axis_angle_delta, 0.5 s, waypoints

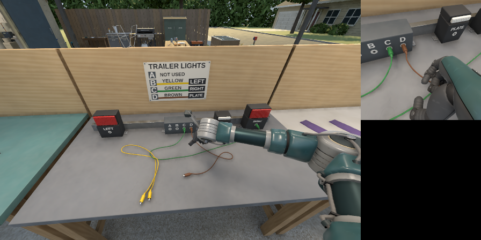R 606 -111 97, 18 42 -89, 75 -65 -16, 14, tips 17 26 106, 17 67 107, 7 43 74, -10 40 66, -21 39 60. Base. Camera 141 -10 591, 79 -6 -60, -8 -100 0

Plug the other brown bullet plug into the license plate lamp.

position: -9.1 1.4 -2.7; rotation: -0.09 -0.14 0.99 35.1; gripper: 1.4; thumb: 0.0 0.0 0.0; index: 0.0 0.0 0.0; middle: 0.0 0.0 0.0; ring: 0.0 0.0 0.0; little: 0.0 0.0 0.0
base: 0.0 0.0 0.0
